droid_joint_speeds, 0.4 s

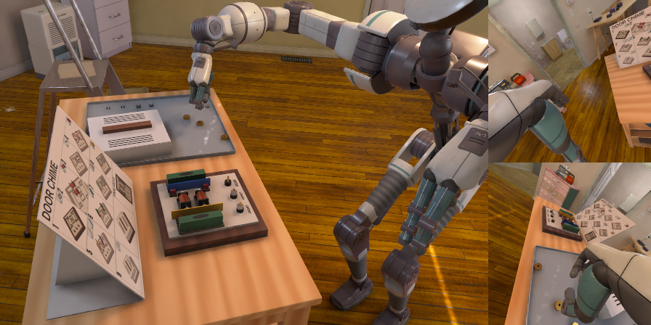R joints 136 111 -98 117 108 -62 -35, 484 -567 93, 1 0 -100, 80 60 1, 13, tips 24 35 133, 26 81 135, 9 54 92. L joints 130 70 -66 129 76 -94 61, 617 291 294, 0 0 -100, -100 -9 0, 119, tips 22 14 152, 30 -130 154, 6 -130 154. Torso joints 313. Base. Camera 1180 470 732, -54 -62 -57, -78 63 5

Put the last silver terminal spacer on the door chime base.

[0.07, 0.08, -0.09, -0.46, 0.44, -0.52, -1.17, 0.89, 0.000, 0.000, 0.000, 0.000, 0.000, 0.000, 0.000, 0.000, 0.000, -0.01, 0.00, 0.00, 0.00, 0.00, 0.00, 0.00, 0.00, 0.000, 0.000, 0.000, 0.000, 0.000, 0.000, 0.000, 0.000, 0.000, 0.003, 0.000, 0.000, 0.000]
